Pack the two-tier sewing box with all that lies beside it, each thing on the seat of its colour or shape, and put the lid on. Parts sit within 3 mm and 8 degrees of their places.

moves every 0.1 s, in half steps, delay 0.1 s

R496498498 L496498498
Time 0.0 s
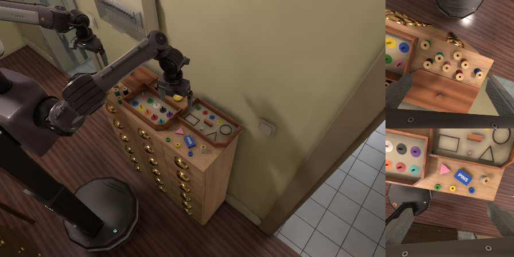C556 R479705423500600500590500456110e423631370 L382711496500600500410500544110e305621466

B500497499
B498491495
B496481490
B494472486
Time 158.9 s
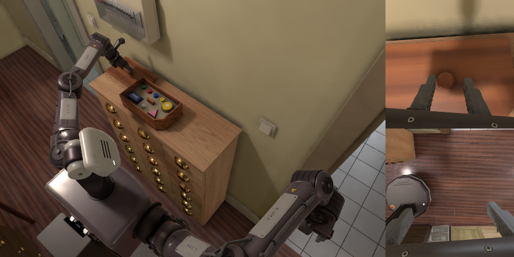C556 R577718304500600500580500439110e513645263 L408757534537588530564499424040e374692437

L499498501
hold
hold
hold
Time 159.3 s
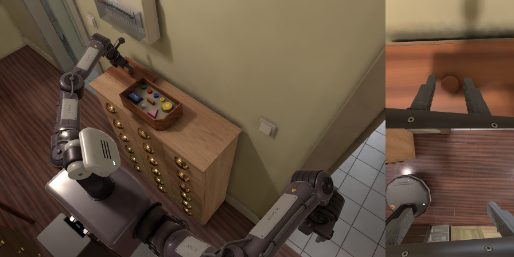C556 R577718304500600500580500439110e513645263 L408757535537588531565500424040e374692437

hold
L502498493
hold
hold
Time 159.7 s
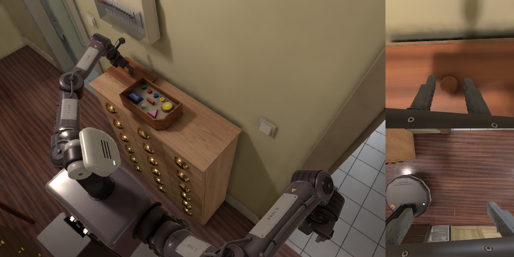C556 R577718304500600500580500439110e513645263 L408757535537588531565500424040e374692436

hold
L497518494
L497536494
L499540496
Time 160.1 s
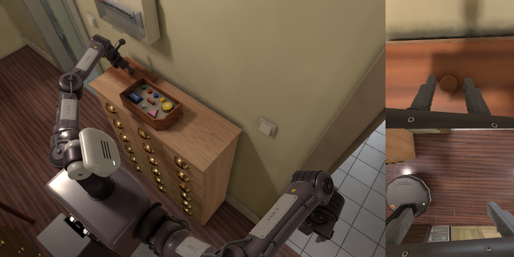C556 R577718304500600500580500439110e513645263 L408761534537588531565500424040e373694436

L499532496
L499518496
hold
hold
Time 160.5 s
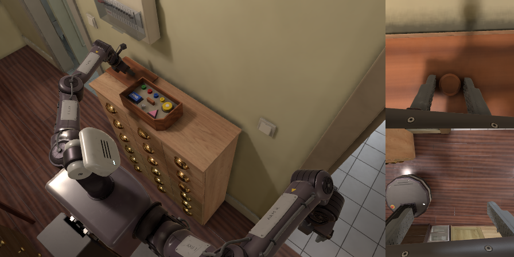C556 R577718304500600500580500439110e513645263 L408766534537588531565500424040e372696437

L499496496500498500478
hold
hold
hold
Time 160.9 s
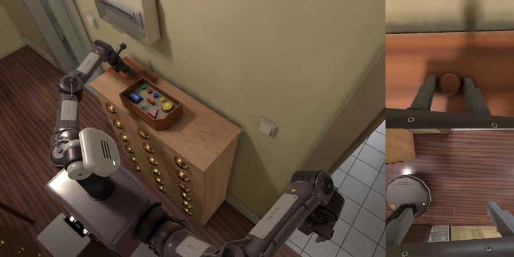C556 R577718304500600500580500439110e513645263 L408766534536588531566500425033e372696437

hold
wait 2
L496492498
L489482499
L483472499
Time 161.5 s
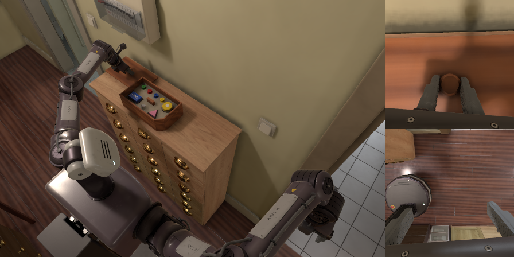C556 R577718304500600500580500439110e513645263 L407765535536588531566500425029e373695437

L476464494
L464454484501500499500
L458448474
L451438463
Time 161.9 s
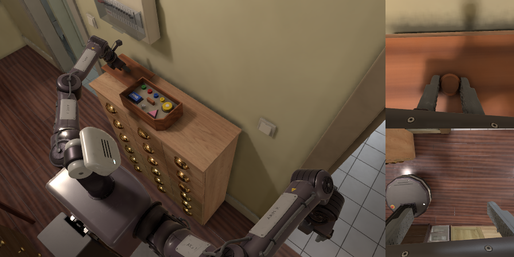C556 R578718305500600500580500439110e513645263 L401758534536588531565500424029e366691435

L450428456
L459420451
L475420448
L499436442
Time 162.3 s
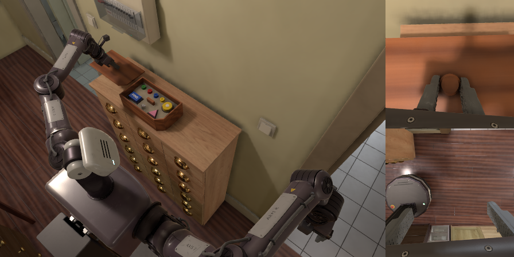C556 R577718304500600500580500439110e513645263 L391745526536588531566500425029e354687430

L522458435
L545478427
L564492421
L574496420
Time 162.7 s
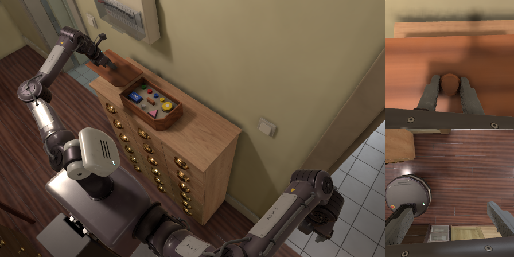C556 R577718304500600500580500439110e513645263 L395736513536588531566500425029e343688423

L579496421
L581498422e497498497
L579498424e504492502
L579496426e511488506
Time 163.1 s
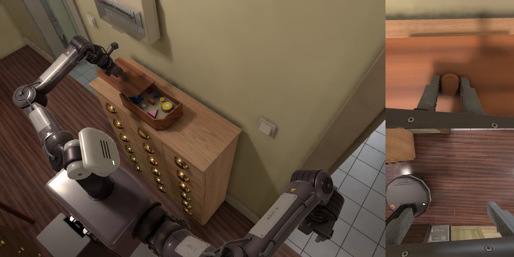C556 R577718304500600500580500439110e513645264 L412736496536588531566500425029e339691421

L579496426
L578498428
L576500426
L567502434
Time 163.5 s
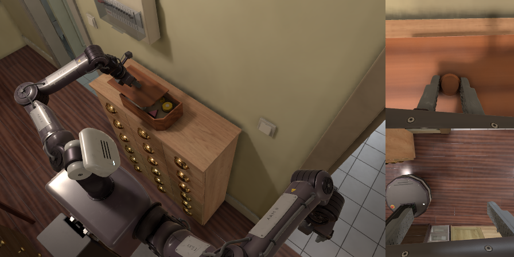C556 R577718304500600500580500439110e513645264 L430737480536588531566500425029e342688422

L555508445
L537512464
R497498497 L518514481e514490506
L503506492
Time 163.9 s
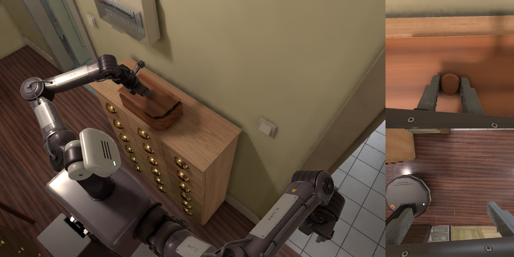C556 R578719304500600500580500439110e513645264 L443739468536588531566500425029e347685425

hold
hold
hold
hold
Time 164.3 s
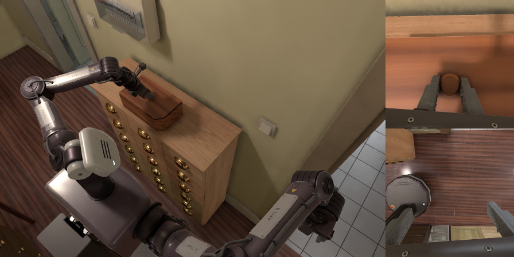C556 R577718304500600500580500439110e513645263 L444740468537588531565499424029e348685425

hold
L497496500
L496496501
hold
hold
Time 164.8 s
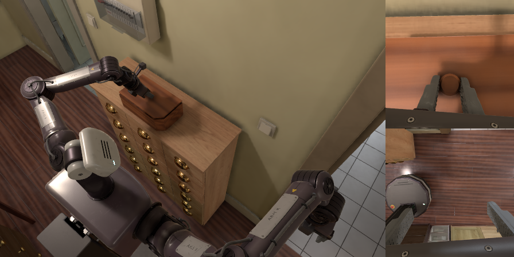C556 R578718304500600500580500439110e513645263 L444740468537588531565500424029e348685425

hold
L497498497
hold
L496502496
L497506497
L497506497
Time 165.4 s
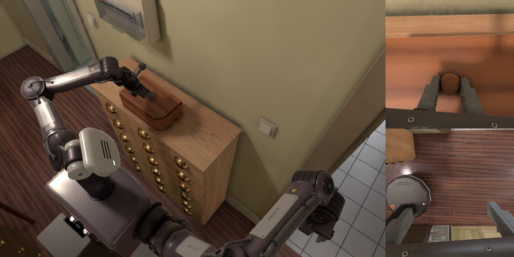C556 R578718304500600500580500439110e513645263 L443742468537588531565500424029e347685425

L497502497
L497500497
L499500499
L499502499500500500510
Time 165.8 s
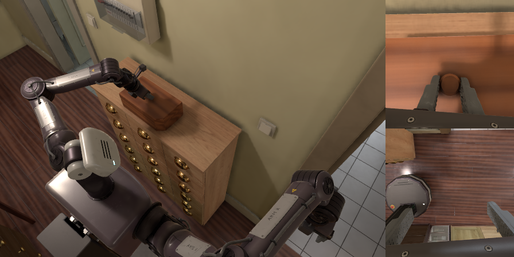C556 R578718304500600500580500439110e513645263 L443743468536588531565500424029e347686425

hold
hold
hold
hold
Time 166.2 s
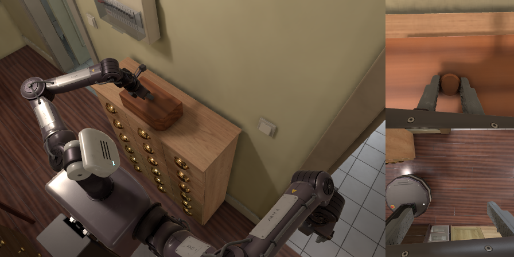C556 R578718304500600500580500439110e513645264 L443743468536588531565500424039e347686426

hold
L497498497
hold
hold
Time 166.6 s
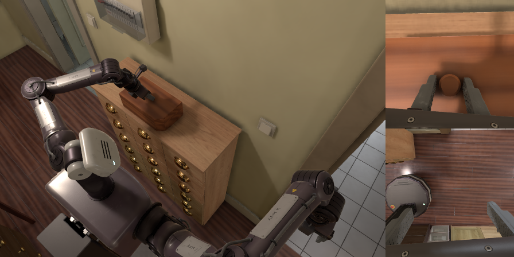C556 R578718304500600500580500439110e513645263 L444743468536588531565500424039e347686426

hold
L496484496
L491468490500500500531
L474450475
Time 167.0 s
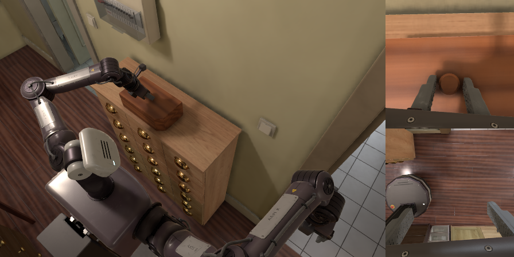C556 R578718304500600500580500439110e513645263 L443740467536588531565500424039e347685425

L460440455
L455440449
L456446454e471494477
L468462467500500500500e480488480
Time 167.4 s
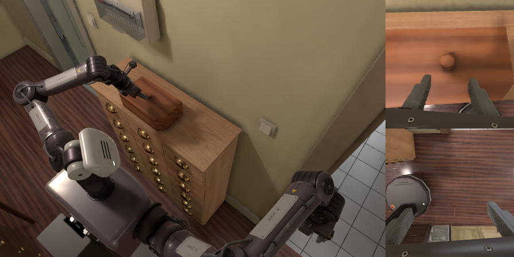C556 R577718304500600500580500439110e513645263 L434727457537588531565500424069e340685420

L481478479e489492488
L492492491
L497498497
hold
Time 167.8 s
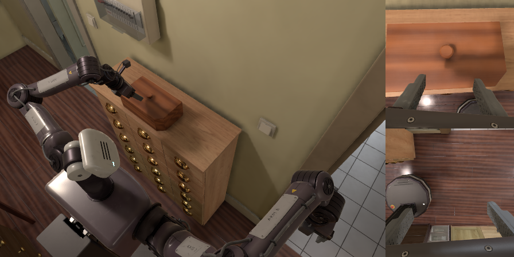C556 R578718304500600500580500439110e513645264 L432725455537588531565500424070e338685418

hold
hold
hold
hold
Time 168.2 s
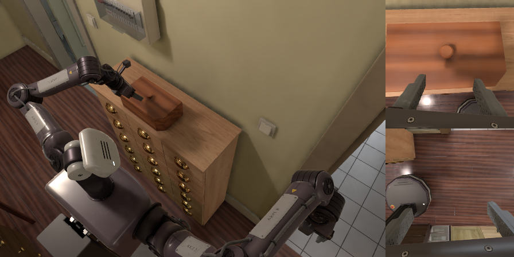C556 R578718304500600500580500439110e513645264 L432725455536588531565500424070e338685418

L497498500
hold
hold
L497498497
hold
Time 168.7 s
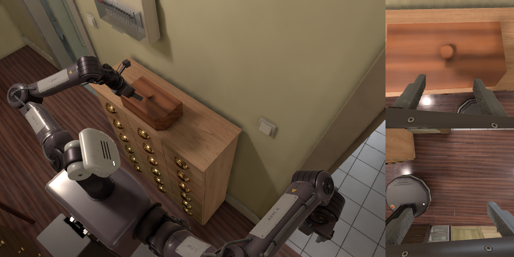C556 R578718304500600500580500439110e513645264 L432725455536588531565500424070e338685418

hold
hold
hold
hold
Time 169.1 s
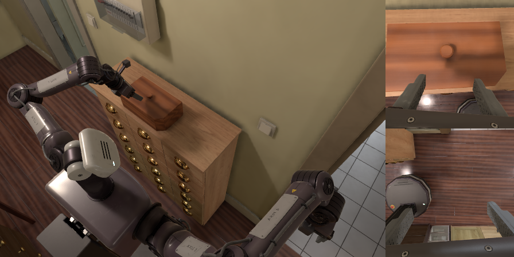C556 R578718304500600500580500439110e513645264 L432724455536588531565500424070e338685418

hold
hold
hold
hold
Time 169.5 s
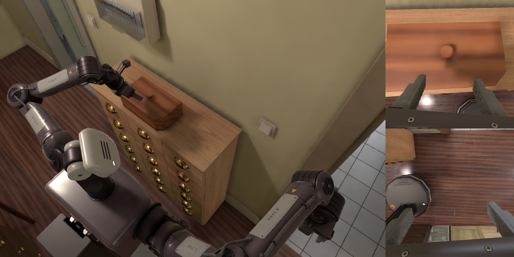C556 R578718304500600500580500439110e513645264 L432724455536588531565500424070e338685418

done
